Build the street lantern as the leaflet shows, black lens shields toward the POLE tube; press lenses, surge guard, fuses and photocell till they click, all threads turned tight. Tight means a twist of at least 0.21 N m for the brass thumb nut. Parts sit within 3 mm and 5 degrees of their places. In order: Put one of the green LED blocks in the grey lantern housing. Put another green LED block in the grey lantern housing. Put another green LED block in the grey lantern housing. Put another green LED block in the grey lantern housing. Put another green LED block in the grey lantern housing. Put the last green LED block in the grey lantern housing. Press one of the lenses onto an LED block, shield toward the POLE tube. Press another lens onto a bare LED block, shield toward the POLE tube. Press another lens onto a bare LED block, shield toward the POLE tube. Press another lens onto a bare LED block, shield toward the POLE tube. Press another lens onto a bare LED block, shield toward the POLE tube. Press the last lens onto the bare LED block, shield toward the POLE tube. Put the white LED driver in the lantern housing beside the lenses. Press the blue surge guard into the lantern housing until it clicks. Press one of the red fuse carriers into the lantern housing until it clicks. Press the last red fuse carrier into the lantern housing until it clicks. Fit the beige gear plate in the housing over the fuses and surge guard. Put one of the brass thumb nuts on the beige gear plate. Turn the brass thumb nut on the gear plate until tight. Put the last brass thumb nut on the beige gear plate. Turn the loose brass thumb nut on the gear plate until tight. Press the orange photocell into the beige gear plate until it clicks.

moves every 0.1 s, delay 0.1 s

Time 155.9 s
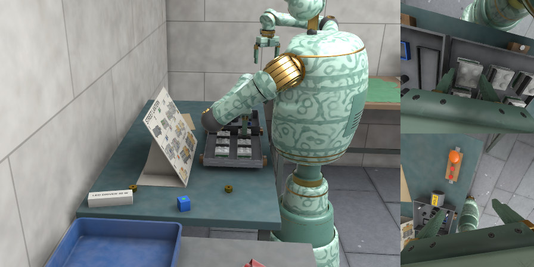C523 R583622781500600500590500543110e654574771 L547675677500600500492500400055e511638616

hold
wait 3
L500502500
L500504501500500499500
L500506501
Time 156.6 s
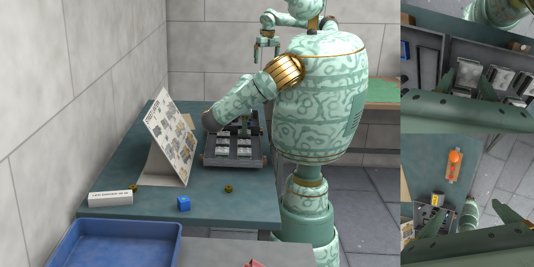C523 R583622781500600500590500543110e654574771 L547676677500600500492500400055e512639616

L500506500
L501507499
L500508500
L500509499
